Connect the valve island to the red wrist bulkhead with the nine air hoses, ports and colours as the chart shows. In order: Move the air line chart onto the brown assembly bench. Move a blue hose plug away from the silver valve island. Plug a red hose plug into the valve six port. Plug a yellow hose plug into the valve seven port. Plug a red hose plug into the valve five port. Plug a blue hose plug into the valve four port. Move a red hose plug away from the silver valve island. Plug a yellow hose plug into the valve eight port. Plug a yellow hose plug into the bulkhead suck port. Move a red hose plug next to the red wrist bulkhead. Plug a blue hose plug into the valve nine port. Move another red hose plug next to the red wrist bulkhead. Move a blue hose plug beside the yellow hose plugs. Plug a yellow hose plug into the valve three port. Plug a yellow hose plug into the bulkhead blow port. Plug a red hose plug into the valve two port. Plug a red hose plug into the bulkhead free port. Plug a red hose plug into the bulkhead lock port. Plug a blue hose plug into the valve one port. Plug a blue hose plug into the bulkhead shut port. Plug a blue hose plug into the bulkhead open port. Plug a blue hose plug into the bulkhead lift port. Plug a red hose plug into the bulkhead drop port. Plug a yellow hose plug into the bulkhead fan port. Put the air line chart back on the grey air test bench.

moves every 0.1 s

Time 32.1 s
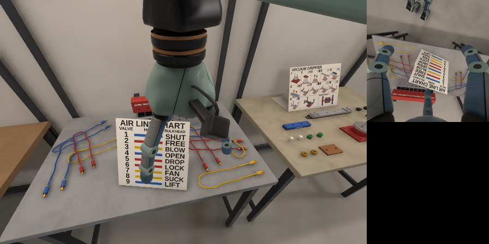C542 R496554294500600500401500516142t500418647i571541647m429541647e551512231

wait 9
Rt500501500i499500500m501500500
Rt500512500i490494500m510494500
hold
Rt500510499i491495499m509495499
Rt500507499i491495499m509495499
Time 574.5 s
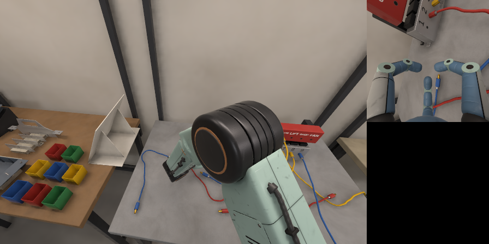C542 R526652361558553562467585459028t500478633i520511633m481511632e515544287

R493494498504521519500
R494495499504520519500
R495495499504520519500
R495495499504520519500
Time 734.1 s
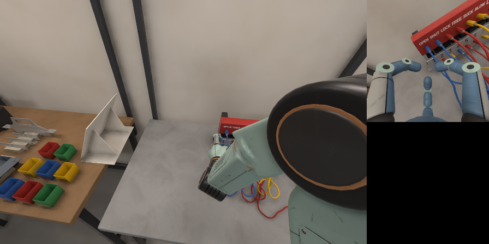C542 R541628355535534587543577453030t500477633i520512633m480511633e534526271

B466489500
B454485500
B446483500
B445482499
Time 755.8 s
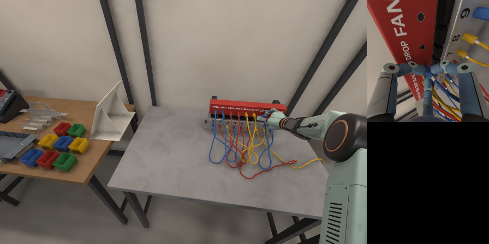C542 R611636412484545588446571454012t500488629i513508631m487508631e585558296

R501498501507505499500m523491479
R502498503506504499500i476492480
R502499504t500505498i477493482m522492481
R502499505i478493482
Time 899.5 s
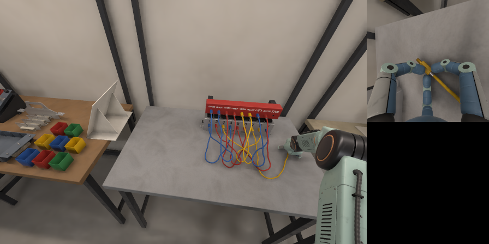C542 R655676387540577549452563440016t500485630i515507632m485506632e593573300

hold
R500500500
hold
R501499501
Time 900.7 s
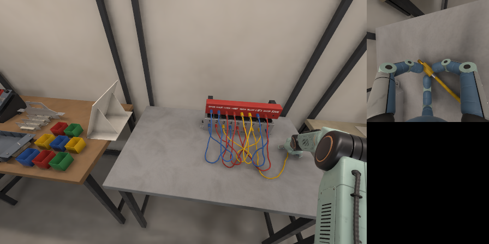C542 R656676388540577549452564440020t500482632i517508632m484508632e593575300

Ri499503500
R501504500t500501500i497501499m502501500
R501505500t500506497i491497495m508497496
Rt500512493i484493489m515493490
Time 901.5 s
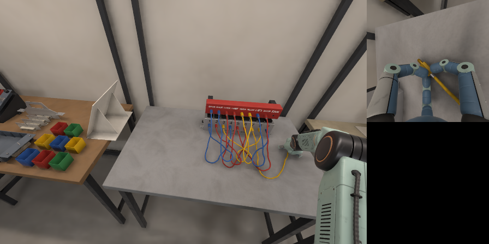C542 R656676388540578549452563439010t500492625i514505631m486505631e593575300

R501491501t500497505i487496491m513497491
R500487500t500496506i488498492m512498492
R500485500t500495504i490499493m510500493
R500488500t500496503i491500495m509501495
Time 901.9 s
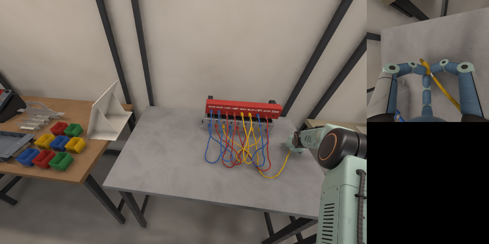C542 R656671389540577549452564440013t500487631i514505631m486505631e592571299

R500495500t500496502i493501496m507502496
Ri494502497m506502497
Rt500500499i496500498m504500498
Rt500502498i495499497m505499497
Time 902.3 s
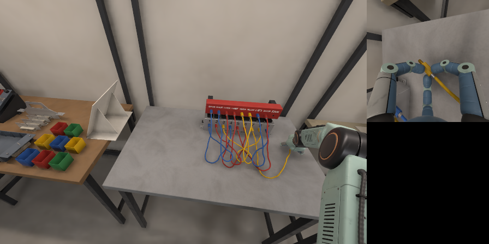C542 R656670388540577549452563439015t500484632i514507632m486507631e592571299

Rt500503497i494497496m506498496
Rt500503498i493497495m507497495
R499495500t500506497i488495492m512495492
R498488500501500500500t500508495i484493488m516493488
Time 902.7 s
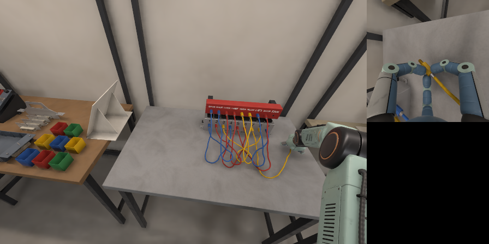C542 R655669388540577549452563440013t500488629i514506631m486506631e592570299

R495479500503499499500i483493487
R493472500507498498500t500505498
R490469501511497499500t500503500i484494488
R485471501514495502500t500501502m516495488
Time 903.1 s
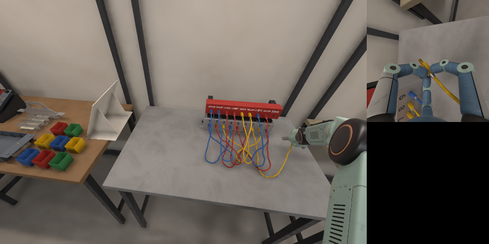C542 R652656389540569560455572447010t500491626i514506631m486505631e590561295

R482473502515493505500t500500502
R479473504514489510500
R477473505514487514500t500499502i486496489m515497489
R473475507512484517500t500499502i486497490m515497490
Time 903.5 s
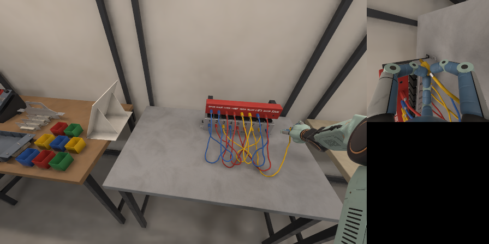C542 R644645392523559577453576456010t500491627i514505631m486505631e590553289

R471478510509481518500m515498490
R470484515504480518500t500499502
R470490519500481515500i486498490m514498490
R475495518498486510500
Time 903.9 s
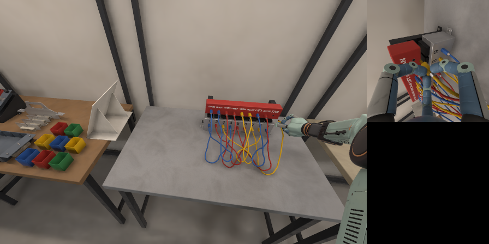C542 R630637398486554583448567447011t500489629i514505631m486506631e593556289

R480497515499492505500
R488499508500496502500
R496499503t500499501
Ri486499490m514498490
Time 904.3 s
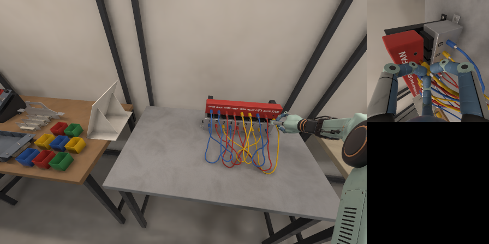C542 R624636402477554581449564442012t500489629i514505631m486506631e593559292

Rt500499502
Ri485499490
Rt500500501m515497490
hold
Rm514497490
Rm514498490
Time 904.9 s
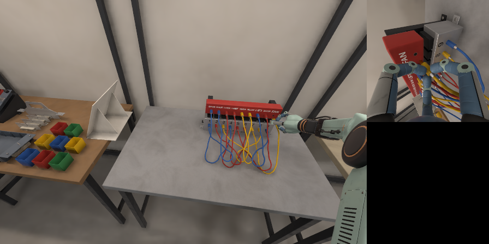C542 R624636402477554581449564443012t500488630i514506631m486506631e593559292

R503499502
R506499504
R508498505t500500501i485499490m514497490
R507498505
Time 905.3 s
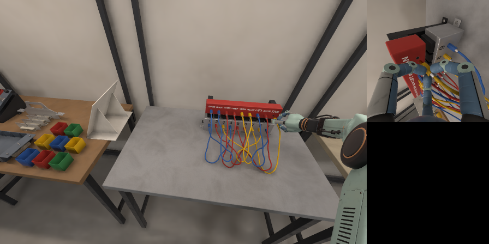C542 R626636404477554581449564442012t500488630i514506631m486507631e594561292

R503499505
R499501506
R497501505i485500490
R497501504i485500491m513497491
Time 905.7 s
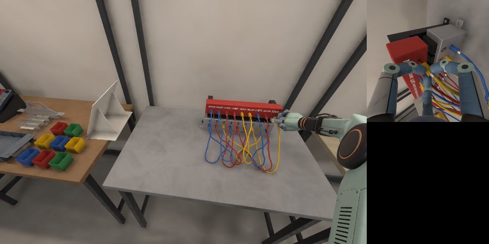C542 R626636406477554581449564442013t500488631i514506631m486507631e595563293

R497500503
R498500502
R500500502t500499500
R501500503m514497490
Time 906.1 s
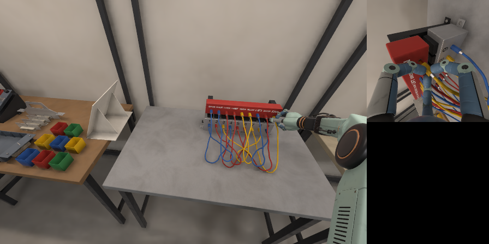C542 R626636407477554581449564443013t500488630i514507631m486507631e594563294

Ri485499490
Rt500501500i484498489m516496489
Rt500502499i483498488m516496488
Rm517496488
Rm516496488
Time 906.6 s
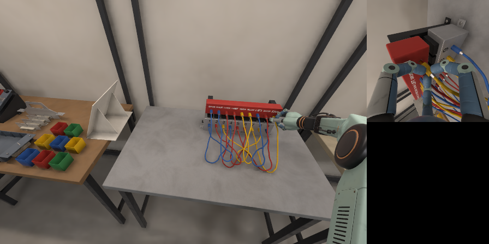C542 R626636407477554581449564443013t500488630i514507631m486507631e594564294

Ri484498489m516496489
Rt500503499i481497486m518495486
R500500502t500507496i477494481m523492481
Ri477493480m523492480
R500500502505503499500
R500499502510506498500t500505498
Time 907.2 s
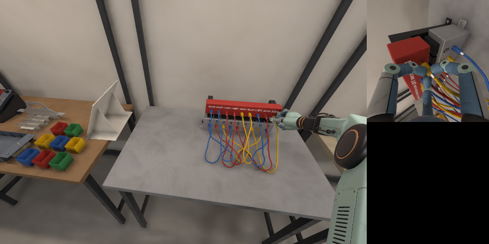C542 R626636408478553581449565443012t500490629i514507631m486507631e594563294

R500497501512508498500
R501497501511508499500t500502500i477494481
R501499503507505499500i478494482m522494482
R502500505i479494483m522494483
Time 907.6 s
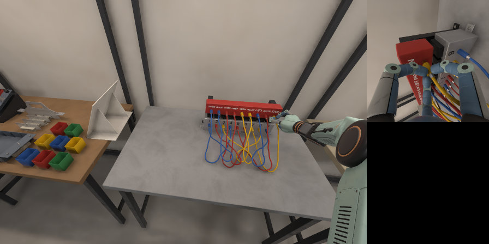C542 R626635408488541591445573460011t500491629i513507631m485506631e592560294

R502500506501501500500t500501500m522495483
R501500506
Rt500500501i479495484m521495484
R501500504
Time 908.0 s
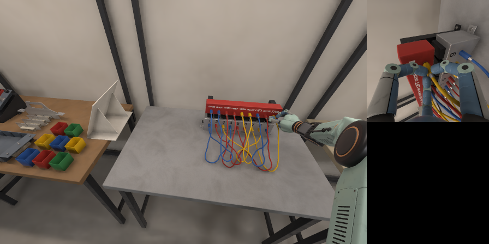C542 R627635409489539591445574461011t500491629i513507631m485506631e592561294

hold
Ri480495484m522496484
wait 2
R501500503i488496492m512496492
Ri498499500m502500500
Rt500498500i501501500m498501500
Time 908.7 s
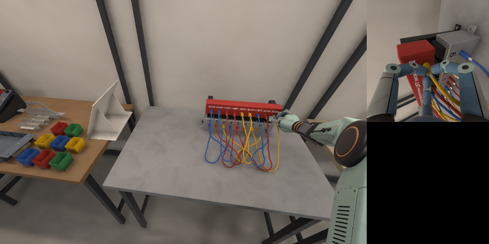C542 R627635409489539591445574461011t500490630i514507631m485506631e592561294

Rt500496500i503502500m497502500
Rt500489501i507504500m493505500
Rt500489502i508505501m494505501
Rt500491502i505503501m497503501
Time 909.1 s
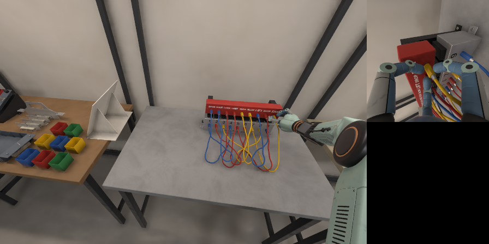C542 R627635410489539591445574462026t500481631i519511631m480510631e592562294

R500500500i501501501m499502501
Rt500498501m500501501
Rt500499501
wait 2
R497503492
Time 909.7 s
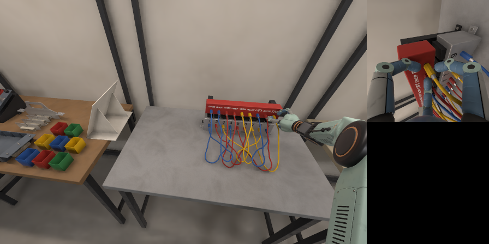C542 R627635410489539591445574462032t500476633i520512632m479512632e592562294

R495505486
R496503490
hold
hold
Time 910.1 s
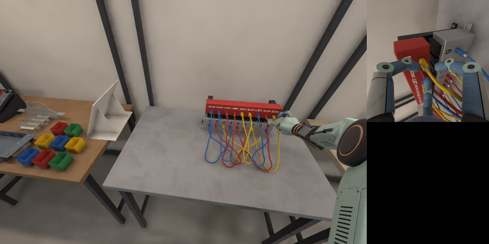C542 R625637406489539591445574462032t500476633i520512632m479512632e592559293

R500500500
hold
hold
Rt500505500i496498500m504498500
R500500499
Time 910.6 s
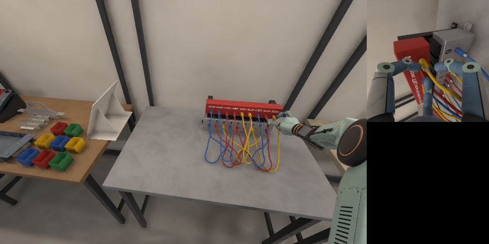C542 R625637406489539591445574461028t500479633i519511632m480511632e592559293

Ri496498500m504498500
R500500500t500504500i496498500m504498500
Ri496498500m504498500
Rt500503500i496498500m504498500
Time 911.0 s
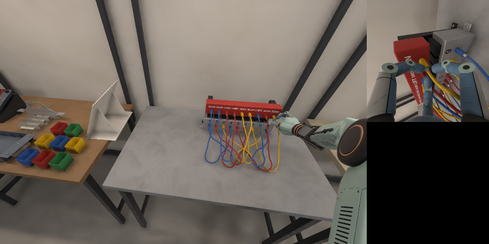C542 R625637406489539591445574461018t500483633i514509632m485509632e592559293

R501498502t500504500i496497500m504497500
R502497504t500499500i496497500m504497500
R501499507i496497500m504497500
R501500510i501500500m504498500
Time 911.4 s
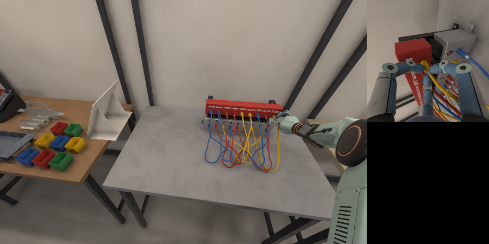C542 R626636408489540591445574461013t500483633i512507633m488507633e592560294

R500501510t500503499i497498498m503499498
R499501511t500505498i495497497m505497497
R499501510
R499498509
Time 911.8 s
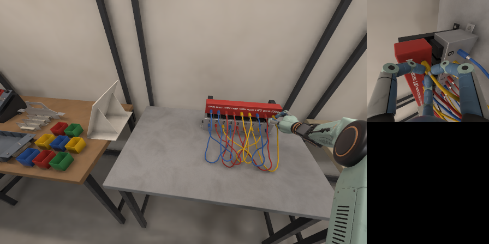C542 R626636409489540591445574461013t500486632i513508631m489508631e592561295

R500496509
R502496509
R503497508t500502499i493495498m506495497
R504498507t500502499i493494498
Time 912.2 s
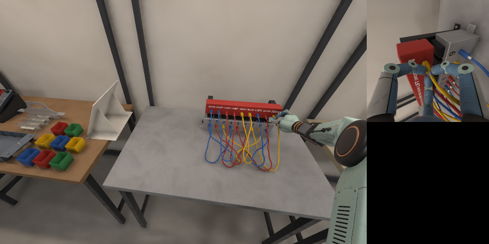C542 R626635409489540591445574461012t500488631i512509631m488509632e592561294

R503500508t500502499i492494497m507494496
R502502508t500502499i491493496m508494496
R501504508t500502498m509493495
R500505508t500503498i490492495
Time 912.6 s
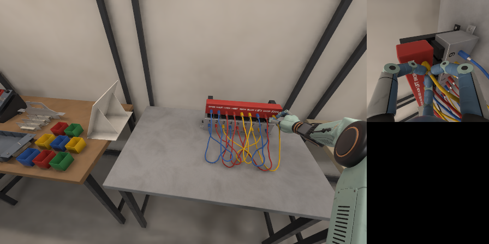C542 R627636409489539591445574461011t500488631i512508632m488509631e592562295

R499502508i489493494m510492494
R499499505t500505497i489493493
R498499501m511492493
R498500498t500506497i488492492m512492492
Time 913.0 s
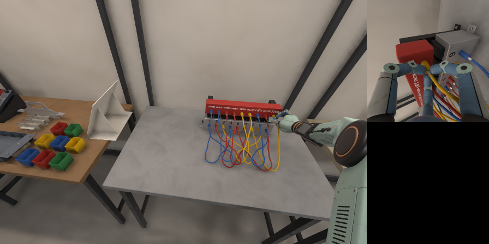C542 R626636409489539591445574462011t500487631i512507632m488507632e592561294

R498500496
R498500494t500508495i486493490m513493490
hold
Rt500510493i485493488m514493488
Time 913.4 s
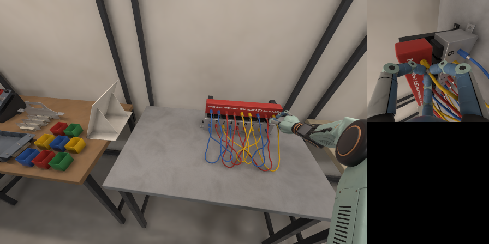C542 R626636407489539591445574462007t500488631i510505632m491505632e592560293

Rt500510494i485492488m513493490
Rm514493489
Ri485492488m514492489
Rt500511494i484491487m515492488
Rm515492487
Rt500506496i490494491m510495491
Rt500496500i501501497m498501497
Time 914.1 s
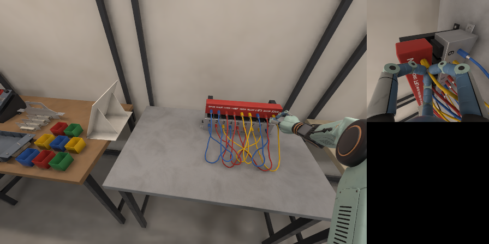C542 R626636407489539591445574462007t500488631i510505633m491505632e592560293

Rt500490501i509506499m490506500
Rt500489502i510507500m489507501
Ri510506502m490507503
Ri504502501m496503501
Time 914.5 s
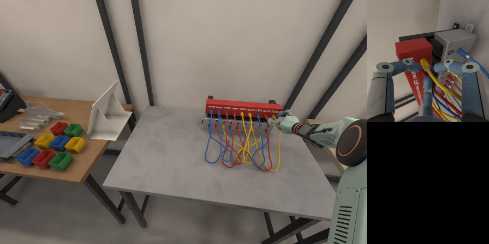C542 R626636407489539591445574462028t500478633i519511632m481511632e592560293

hold
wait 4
R500500499
R499500493
R498500486
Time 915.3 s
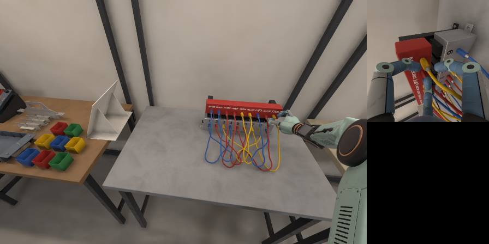C542 R625636406489539591445574462031t500476633i520511632m480512633e592559292

R498499478
R499497471
R503492467
R507486466
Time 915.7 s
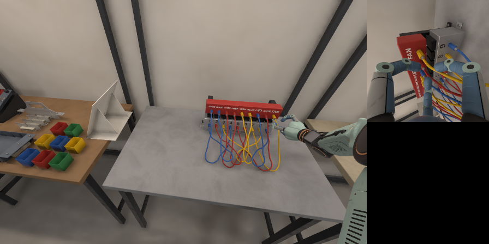C542 R625635396490539591445574462031t500476633i520511632m480512633e591551287

R509482472
R511481479
R508488489
R503496497
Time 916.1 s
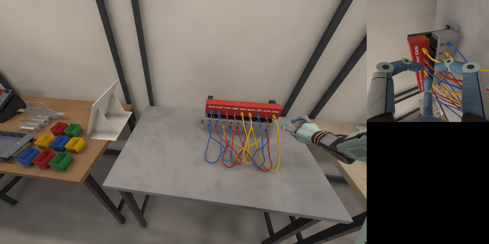C542 R629627384489539591445574462031t500476633i520511632m480512633e592544281

hold
hold
hold
R497487495500501501500t500495500i505503500m495503500
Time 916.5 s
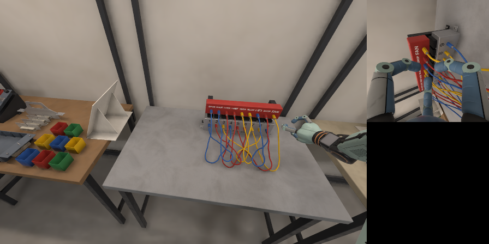C542 R629627384489539591445574461031t500476633i520511632m480512633e592544280

R493472491500503503500t500493500i507504500m493504500
R484459486499508510500
R473453485498513518500
R459457488498515525500
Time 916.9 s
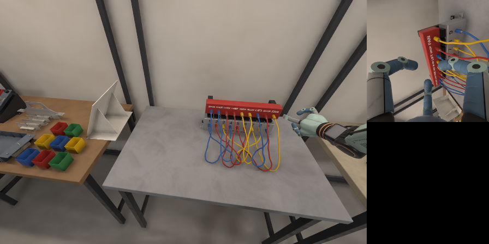C542 R620608378495539592426561471045t500470633i527515632m473516633e581531271

R447467493497515529500t500499500
R442476498496515532500
R441482501496516535500
R442485501496516536500
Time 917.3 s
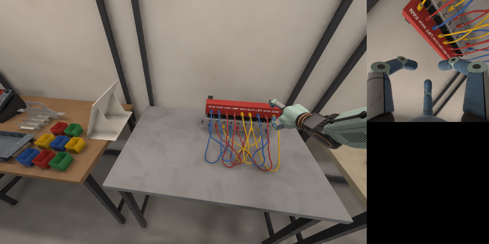C542 R595599378498541591402516491046t500469633i527515632m473516633e565521261

R444486501495516536500
R447487501495516536500
R450488501496516536500
R451490501496516536500
